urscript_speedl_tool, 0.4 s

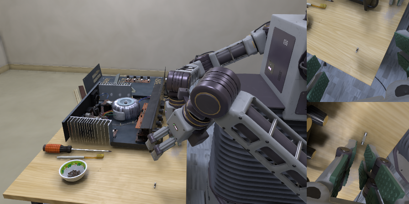R 85 535 760, -1 100 -4, 100 2 6, 16. L 49 375 510, -29 84 46, 84 -1 54, 112. Camera 558, 0 45 89, 100 0 0

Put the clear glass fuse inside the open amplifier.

speedl(in_tool([0.001, 0.000, 0.010, -0.01, 0.00, 0.00]), a=5) # right
rq_move(255) # right
speedl(in_tool([0.000, 0.000, 0.000, 0.00, 0.00, 0.00]), a=5) # left
rq_move(1) # left
